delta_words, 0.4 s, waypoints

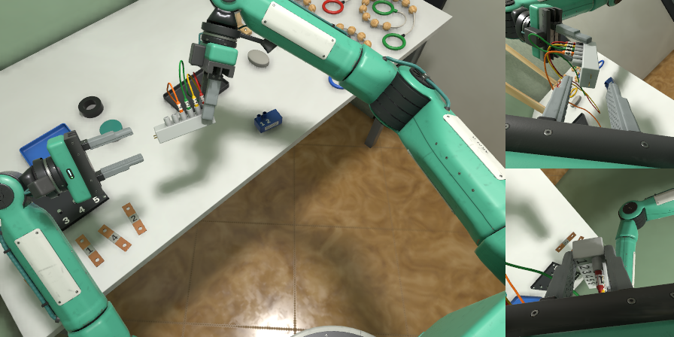R -95 549 451, -24 73 -64, 31 -57 -76, 34. L -225 553 373, 87 8 49, 22 82 -53, 42. Camera 781, -1 86 51, 100 1 0

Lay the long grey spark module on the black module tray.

R left 1 down 4 away 32 tipaway 7 cw 20 tipright 16 close 34 L right 0
